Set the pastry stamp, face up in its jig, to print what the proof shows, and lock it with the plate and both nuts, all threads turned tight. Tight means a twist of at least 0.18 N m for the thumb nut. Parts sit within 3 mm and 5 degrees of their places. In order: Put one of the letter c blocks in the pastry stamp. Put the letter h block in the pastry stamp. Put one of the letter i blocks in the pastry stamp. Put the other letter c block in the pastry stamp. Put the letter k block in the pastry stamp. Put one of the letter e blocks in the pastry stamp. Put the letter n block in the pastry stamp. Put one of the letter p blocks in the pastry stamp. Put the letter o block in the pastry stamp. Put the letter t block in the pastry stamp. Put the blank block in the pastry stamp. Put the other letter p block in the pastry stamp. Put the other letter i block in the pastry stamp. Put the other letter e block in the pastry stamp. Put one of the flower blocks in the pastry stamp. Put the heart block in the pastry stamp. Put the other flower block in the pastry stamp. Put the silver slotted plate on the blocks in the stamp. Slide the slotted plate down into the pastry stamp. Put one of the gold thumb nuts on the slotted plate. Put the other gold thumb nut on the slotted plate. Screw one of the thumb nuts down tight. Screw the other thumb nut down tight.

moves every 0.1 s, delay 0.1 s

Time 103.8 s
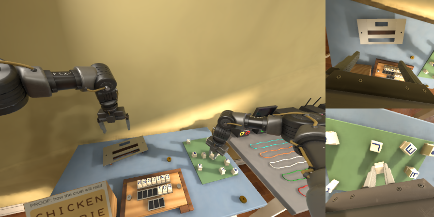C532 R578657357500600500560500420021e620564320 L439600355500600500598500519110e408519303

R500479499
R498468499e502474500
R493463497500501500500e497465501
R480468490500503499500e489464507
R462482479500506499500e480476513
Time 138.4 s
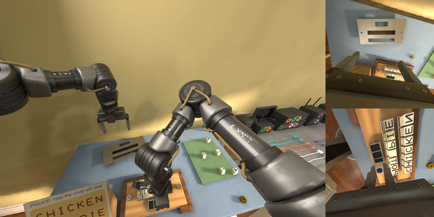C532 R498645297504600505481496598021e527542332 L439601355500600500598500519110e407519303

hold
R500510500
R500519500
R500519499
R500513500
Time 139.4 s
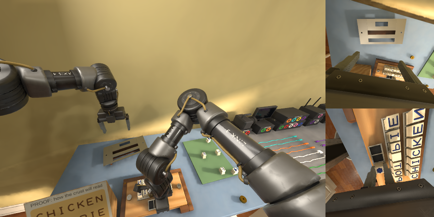C532 R498653297502600503481498598021e531551335 L439601355500600500598500519110e408519303

hold
hold
hold
hold
R500500500500500500510
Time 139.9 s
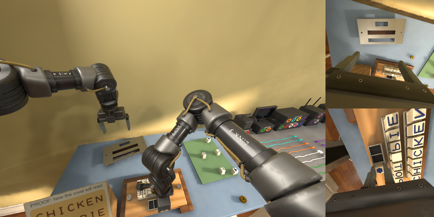C532 R498654298500600500481500598021e533552336 L439601355500600500598500519110e408519303

hold
hold
hold
R500497500
R501486500
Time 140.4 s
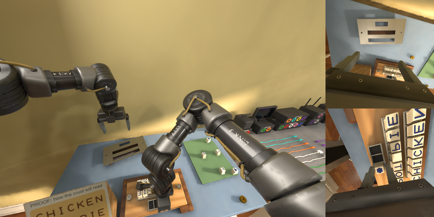C532 R498653297500600500481500598031e533551335 L439601355500600500598500519110e408519303

R504474501500501499500e504473499
R519473506500508499500e519472502
R536480512500515500500e540479507
R552491518500521500500e559489511
R561500521500525500500e569498509
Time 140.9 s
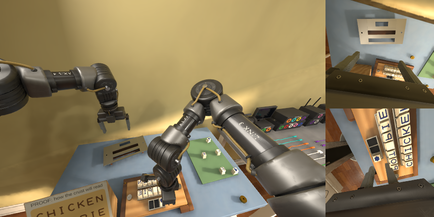C532 R508643301500600500495500600031e548541338 L439600355500600500598500519110e408519303

R564504522500527500500e578502505
R562504521500526500500e581502498
R562503521500526500500e582503489
R562503520500526499500e584504482
R562503521500526499500e586512473
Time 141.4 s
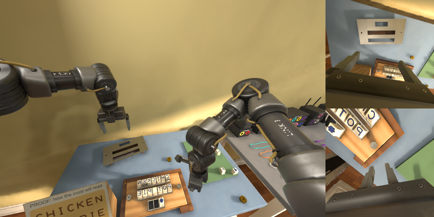C532 R540645312500600500541500591031e590542335 L439601355500600500598500519110e408519303

R563503522500526500500
R564504522500526500500e579517456
R563503521500526499500e567515454
R562503520500526499500e557510453
R561503521501526499500e546507455
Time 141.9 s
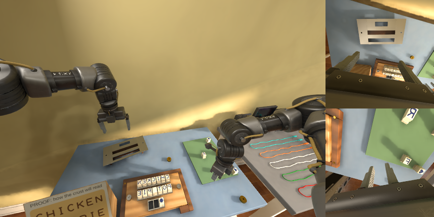C532 R572646323500600499578501563031e628549313 L439601355500600500598500519110e407519303

R562503522501526499500e539505457
R558504520500524499500
R545509516500518500500
R527514510501511500500
R511510505501505499500
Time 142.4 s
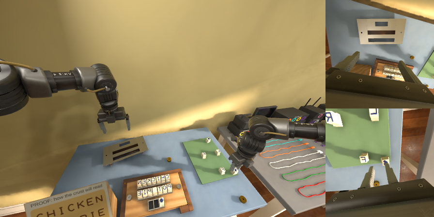C532 R600650333499600499596501528031e641553298 L439601355500600500598500519110e407519303

hold
hold
R499499500500500500500
hold
hold
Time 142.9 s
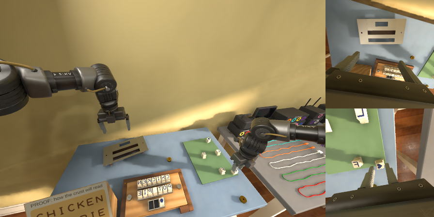C532 R602652334500600500597500525031e641554298 L439601355500600500598500519110e408519303

R500507500
R499513500
R500515499
R500513500e500510501
R501508499
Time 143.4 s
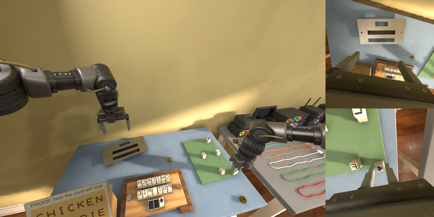C532 R602656334500600500597500525031e640556299 L439601355500600500598500519110e408519303

hold
R500499500
hold
R499500500500500500469
hold
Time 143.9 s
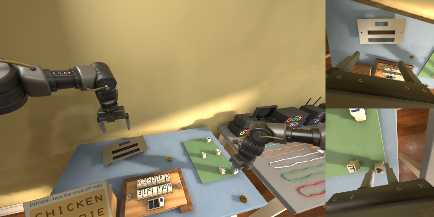C532 R602657334500600500597500525031e641556299 L439600355500600500598500519110e408518303

hold
hold
hold
hold
R500498500
R500486500
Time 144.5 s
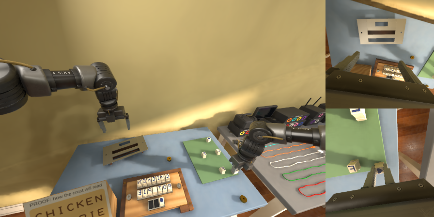C532 R602657334500600500597500525021e641556299 L439600355500600500598500519110e408518303

R499472499500501500500
R496463499500502500500
R488463496500505500500
R468475491500513499500
R449489486500521499500e478490531
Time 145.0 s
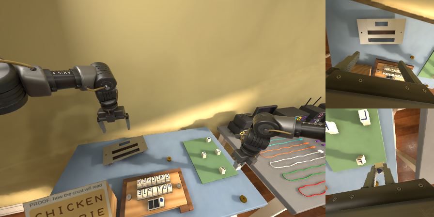C532 R598642333500600501598500520021e641551298 L439599355500600500598500519110e408519303

R437497483500526499500e466490544
R435499482501527500500e458492547
R435500481501527500500e451495549
R436500480501528501500e442496548
R436500480501528501500e430494547
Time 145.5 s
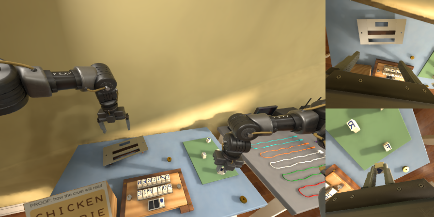C532 R567641323502600502597499475021e617548322 L439601355500600500598500519110e408519303

R436500479501528500500e419487544
R437500479501527500500e413486536
R436500479501527500500e410491527
R436499478501527500500e412496518
R437500477501527501500e413498508
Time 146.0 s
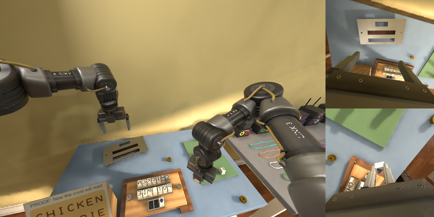C532 R534641313503600503574500433021e573543339 L439601355500600500598500519110e408519303

R438500476501527501500
R438500476502527501500
R439499475502527501500
R442500477501525501500
R456506482501519500500
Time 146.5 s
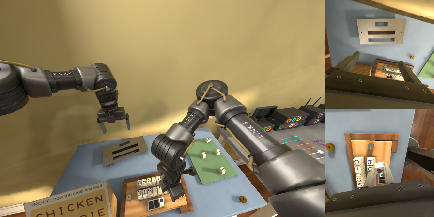C532 R502641300504600505535503406021e533544335 L439601355500600500598500519110e408519303

R472510489501512501500
R488508495500506501500
R497503499
hold
hold
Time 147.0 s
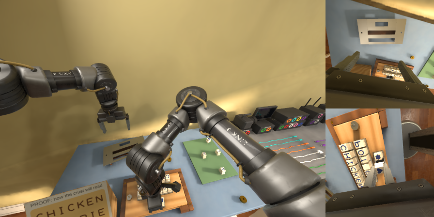C532 R492644296504600504520504402021e525547332 L439600355500600500598500519110e408519303

R500509500
R501518500
R501519500e496513499
R500513500e497509499
R500507500e499506500
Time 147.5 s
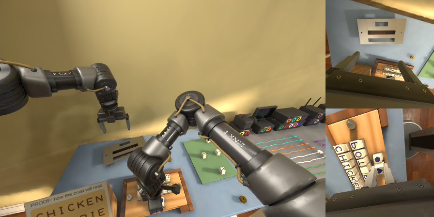C532 R492651296505600504520503402021e524552332 L439601355500600500598500519110e408519303

R499504499499500501500e504506502
R500504500498500503500e512505506
R501505501496500504500e517507507
R501503501497500503500
hold
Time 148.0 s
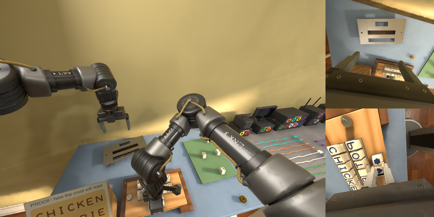C532 R492653297501600501520501402021e529555334 L439600355500600500598500519110e408519303

hold
hold
hold
R500500500500500500510
hold
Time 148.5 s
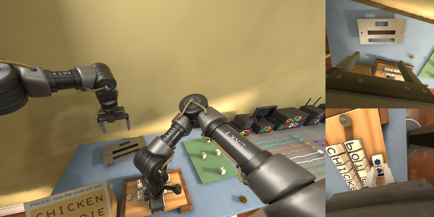C532 R492653296500600500520500402021e529555334 L439600355500600500598500519110e408519303

R500500500
hold
R500497500
R501485500
R503473503500501500500
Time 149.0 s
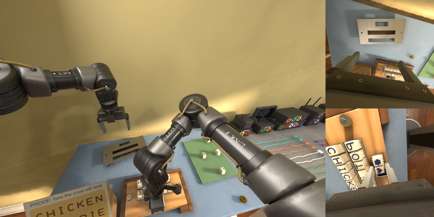C532 R492652296500600500520500402031e529553334 L439600355500600500598500519110e408519303

R516473516500507500500
R531481531500513500500
R543491543499517500500
R549499548499519500500e571495510
R550504550500520500500e571498505
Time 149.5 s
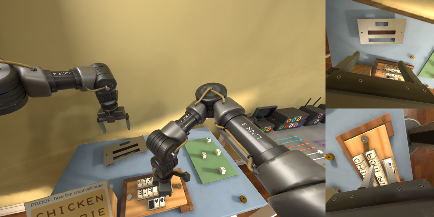C532 R505643310500600500501500400031e554545339 L439600355500600500598500519110e408519303

R549503549501520500500e566499499
R548503549500520500500e564500495
R549502550500520500500
R549503549500520500500
R549504549501521499500
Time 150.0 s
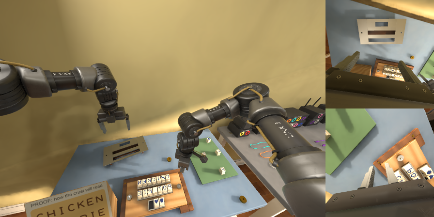C532 R531645336500600499465499406031e586546337 L439601355500600500598500519110e408519303

R549503549501520499500
R549503550501520499500e530501489
R549503550500520500500e523502491
R548502550500520500500e515505494
R549502550501520500500e510504496
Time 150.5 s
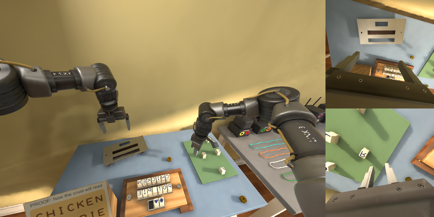C532 R556646362500600499434499425031e601548332 L439600355500600500598500519110e408519303

R549504549501520499500
R547503549501520499500
R544504546500519500500
R533508535501514500500
R521513522501509499500
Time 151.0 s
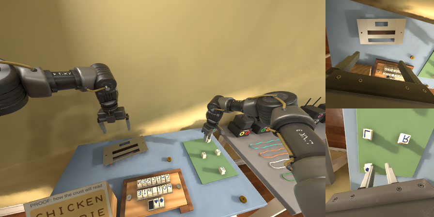C532 R580648386499600499412499452031e597553333 L439601355500600500598500519110e408519303

R509511510501504499500
hold
hold
hold
hold
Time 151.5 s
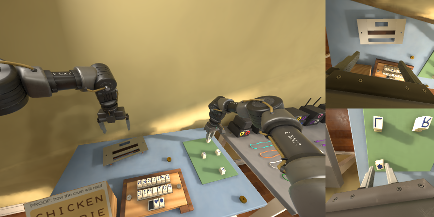C532 R584651390500600500410500457031e595556334 L439601355500600500598500519110e408519303

hold
R499500501
hold
R499500500
hold
hold
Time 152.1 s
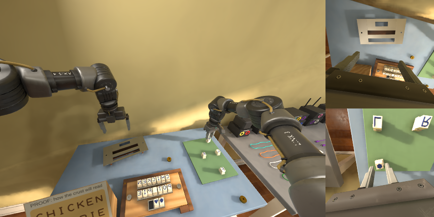C532 R584652390500600500410500457031e595556335 L439601355500600500598500519110e408519303

hold
R500506500
R500513500
R500515500
R500513500500501500500
R500508501
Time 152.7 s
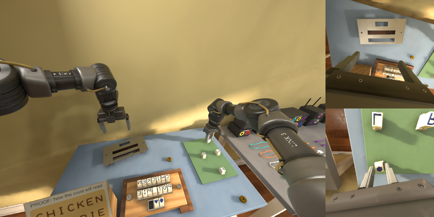C532 R584657390500600500410500457031e593560335 L439601355500600500598500519110e408519303

R500503500500500500500
hold
hold
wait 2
R500499500
hold
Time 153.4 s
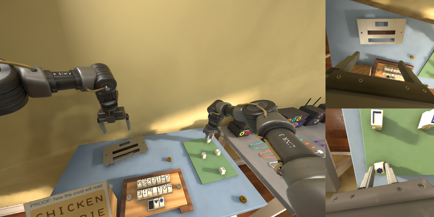C532 R584658390500600500410500457031e593561335 L439601355500600500598500519110e408519303

hold
hold
R501500500500500500469
hold
hold
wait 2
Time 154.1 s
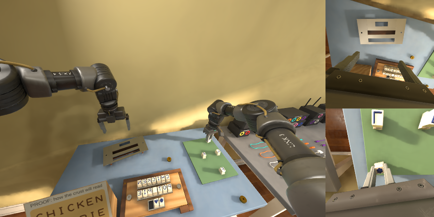C532 R584658391500600500410500457021e593561335 L439601355500600500598500519110e408519303

hold
R499492500
R499478500
R497465497500499500500
R494460493500497500500
R482468481500493500500
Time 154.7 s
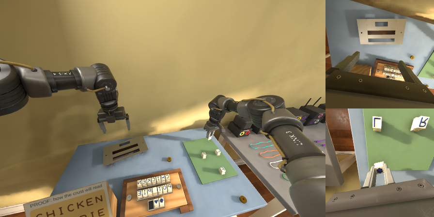C532 R583646389500600500410500455021e597553334 L439601355500600500598500519110e408519303

R466484467500487499500
R454495455500483499500e513487493
R450499452500481499500e504490497
R449500452500481500500e496493501
R448500451499480500500
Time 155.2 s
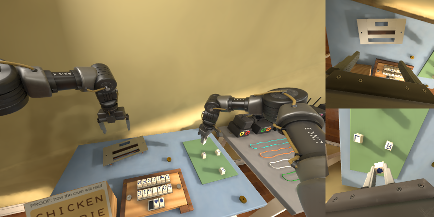C532 R561642368502600502427503432021e601546331 L439601355500600500598500519110e408519303

R449500451499481500500
R450501451500481499500
R450501452500481499500e466498512
R449500451500480499500e458496513
R449499451499480499500e451497512
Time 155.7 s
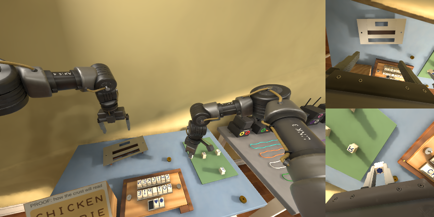C532 R535642343503600503455504411021e587545336 L439601355500600500598500519110e407519303

R449500451499481499500e446499511
R451500452499481499500
R451500452500481499500
R450500451500481499500
R449500451500481499500e425494493
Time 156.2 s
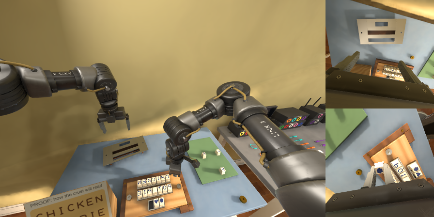C532 R510642318504600504488504401021e555545339 L439601355500600500598500519110e408519303

R450500452499481499500e424487485
R451500452499481499500e426490479
R458503460500484499500
R470508471500488499500
R484510483500493500500
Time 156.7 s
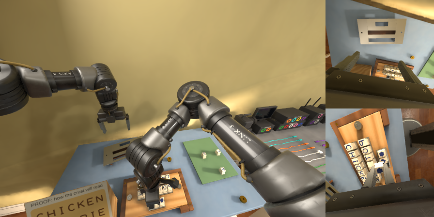C532 R488643297505600505518504402021e522543330 L439601355500600500598500519110e408519303

R494505494
hold
hold
hold
R500510500
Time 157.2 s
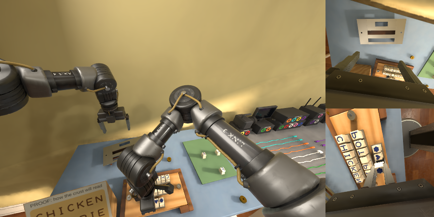C532 R486644295504600505520504402021e519545329 L439601355500600500598500519110e408519303

R500519500
R501520500
R501513501
R500507499
R499504498499500501500
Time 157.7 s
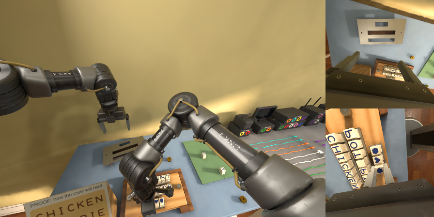C532 R486652295504600505520504402021e518551329 L439601355500600500598500519110e408519303

R500504499497500503500
R501505501496500504500
R501504501497500503500
hold
hold
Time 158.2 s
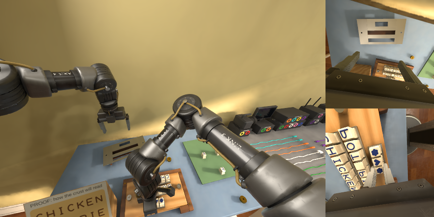C532 R486654295500600500519500402021e523554332 L439601355500600500598500519110e407519303

hold
R500499500500500500510 L500504500500512500462e502497499
R500497501500500500507 L501509501500526500500e504497500
R500486500 L501514502500538500500e504499501
R501473500500498500500 L500515502500543500500e503501501
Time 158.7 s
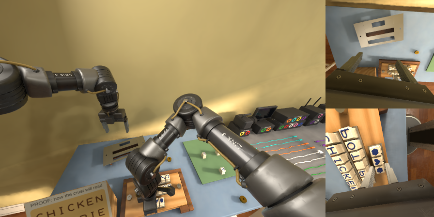C532 R486652295500600501520501402028e523552332 L439604356500600500599500488080e409518303

R507469503500487501500 L500516501500547500500e504502502
R514474507500474502500 L500516501500548500500e505501502
R521483511500462502500 L501517502500549500500e504504503
R526492513500456502500 L501517503500548500500e500510504
R527497514500453503500 L501518503500548500500e499513505
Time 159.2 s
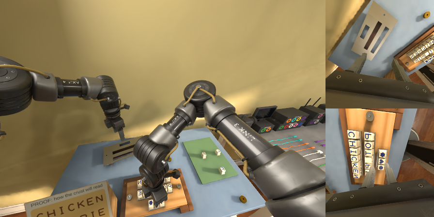C532 R494640299497600500564502423028e535541335 L439613357500600500555500417072e411521305

R526498514501452503500 L500517502500547500500e500512505
R525497513502451504500 L500517502500549500500e499513504
R526497512503452504500 L500517502500549499500e499513504
R527497513504452504500 L501517502500549499500e499513504
R527497514504451504500 L501517501501549500500e499512504
